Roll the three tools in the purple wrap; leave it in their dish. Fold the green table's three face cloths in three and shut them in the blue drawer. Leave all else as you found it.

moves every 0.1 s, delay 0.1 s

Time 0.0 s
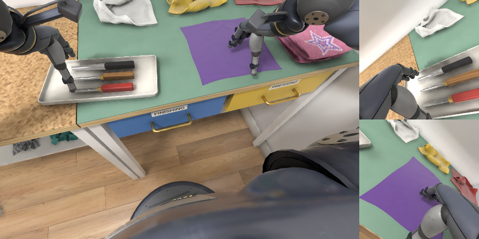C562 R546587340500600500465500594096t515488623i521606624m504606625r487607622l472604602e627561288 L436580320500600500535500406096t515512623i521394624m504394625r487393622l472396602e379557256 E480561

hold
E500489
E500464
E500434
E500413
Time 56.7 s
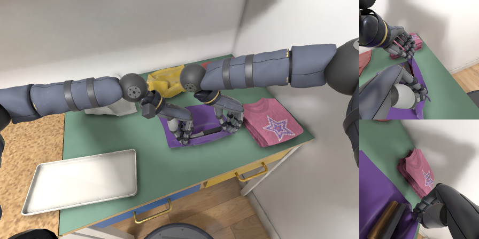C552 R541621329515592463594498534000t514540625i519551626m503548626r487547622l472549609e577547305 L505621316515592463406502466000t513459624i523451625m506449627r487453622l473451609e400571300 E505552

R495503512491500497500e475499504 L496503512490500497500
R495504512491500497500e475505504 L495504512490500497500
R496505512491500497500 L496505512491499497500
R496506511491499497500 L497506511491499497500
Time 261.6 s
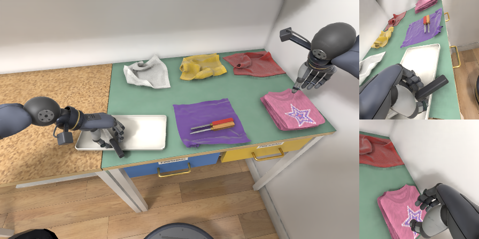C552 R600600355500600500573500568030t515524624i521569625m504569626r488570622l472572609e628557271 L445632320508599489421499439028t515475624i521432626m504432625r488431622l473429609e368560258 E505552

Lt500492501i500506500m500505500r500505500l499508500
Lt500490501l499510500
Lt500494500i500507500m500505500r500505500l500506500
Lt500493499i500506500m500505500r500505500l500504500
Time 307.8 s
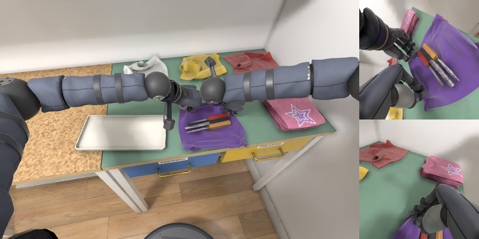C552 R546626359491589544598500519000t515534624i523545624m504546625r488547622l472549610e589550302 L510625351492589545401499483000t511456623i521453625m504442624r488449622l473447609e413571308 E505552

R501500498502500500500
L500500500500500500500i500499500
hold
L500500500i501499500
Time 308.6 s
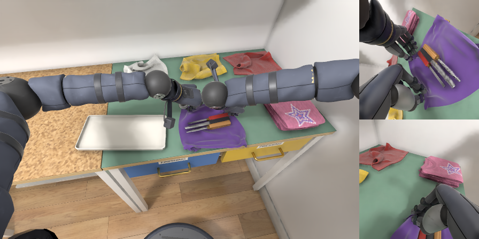C552 R546626359491588546598500519000t515534624i523545624m504546625r488547622l472549610e590550302 L510625353493593536401499484016t513468624i523440628m504434625r488439622l471437610e414569309 E505552

L501502513488500498500t501513500i500485498m500493500
L501503512488500497500i499493499r500493499l501494499
L501506511488500497500r500495500
L501508511488500497500t501500500
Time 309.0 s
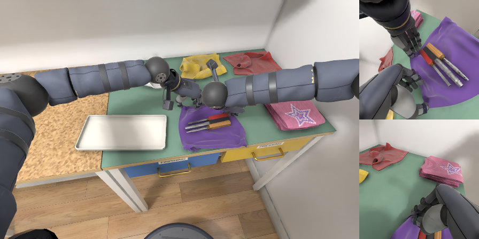C552 R546626359491588546598500519000t515534624i523545624m504546625r488547622l472549610e590550302 L510627358497598518401500484039t514481624i522427626m504427625r488427621l473425609e418570310 E505552

L501510509488499497500t501499500i499500499
L501511508488499498500
L500510505491499499500
L500508502495499499500
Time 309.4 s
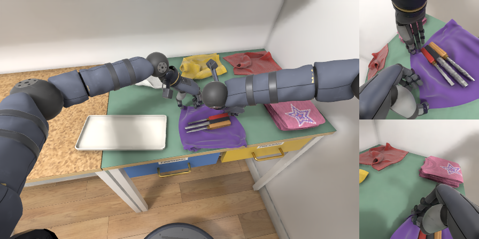C552 R546626359491588546598500519000t515534624i523545624m504546625r488547622l472549610e590550302 L511631361500600503401501483038t515480624i521427625m504427625r488426622l473425609e423573311 E505552

L500507500
L500507500
L500507500
R500500500 L500507500
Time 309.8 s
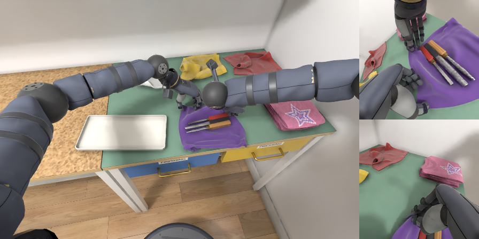C552 R546626359491588546598500519000t515534624i523545624m504546625r488547622l472549610e590550302 L511635361501600500402501482038t515480624i521427625m504427625r488426622l473425609e425576311 E505552

L500505500
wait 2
L500502500
L500502500500500499500
L499502500500500498500t501499500
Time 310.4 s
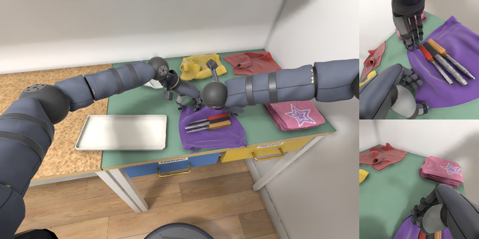C552 R546626359491588546598500519000t515534624i523545624m504546625r488547622l472549610e590550302 L511635361501600500402501482038t515480624i521427625m504427625r488426622l473425609e425577311 E505552

L499502500500500498500
hold
hold
Lt500495500i500504500m500505500r500505500l500505500
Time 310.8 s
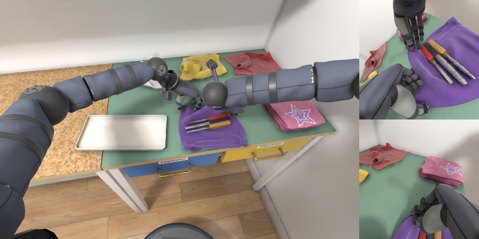C552 R546626359491588546598500519000t515534624i523545624m504546625r488547622l472549610e590550302 L511635361503600500402503482038t515480624i521427625m504427625r488426622l473425609e425577310 E505552

hold
Li500504500m500505500r500505500l500505500
Lt500495500i500504500m500505500r500505500l500505500
Li500504500m500505500r500505500l500505500
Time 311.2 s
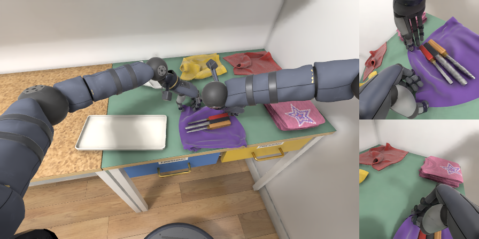C552 R546626359491588546598500519000t515534624i523545624m504546625r488547622l472549610e590550302 L511635361503600500402503482030t515477624i521431625m504432625r488432622l473430609e425577310 E505552

Lt500495500i500504500m500505500r500505500l500505500
Lt500495500i500504500m500505500r500505500l500505500
Lt500494500i500504500m500505500r500505500l500505500
Lt500494500i500504501m500505500r500505500l500505500
